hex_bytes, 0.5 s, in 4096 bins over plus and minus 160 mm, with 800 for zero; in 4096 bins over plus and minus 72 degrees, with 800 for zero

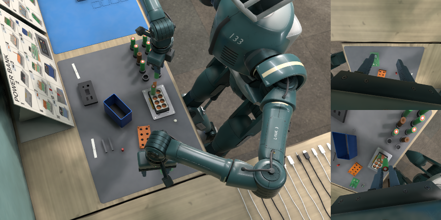R 48 1263 841, 0 100 1, 41 -1 91, 17. L 41 1295 472, 0 100 0, -99 0 -14, 62. Base. Camera 1432, 5 88 47, 100 -6 0

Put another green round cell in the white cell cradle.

6D4764AA3800800800EB3800800800800800800700800800800
